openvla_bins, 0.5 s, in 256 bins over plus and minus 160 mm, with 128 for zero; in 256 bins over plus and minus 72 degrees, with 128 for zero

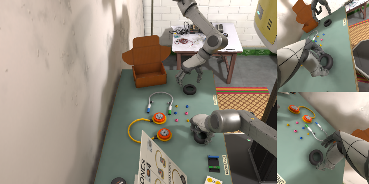R 253 -48 1276, 6 75 66, -99 14 -6, 73, tips 11 6 134, 26 95 135, 7 95 135, -11 44 71. L 262 180 1075, 6 74 67, 44 58 -68, 57, tips 12 -14 134, 26 -87 135, 7 -87 135, -11 -44 67. Camera 887, -6 -74 -67

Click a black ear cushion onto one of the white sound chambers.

128 128 128 128 128 128 179 128 128 128 128 128 128 128 128 128 128 128 128 91 103 107 128 128 128 105 128 128 128 128 128 128 128 128 128 128 127 126
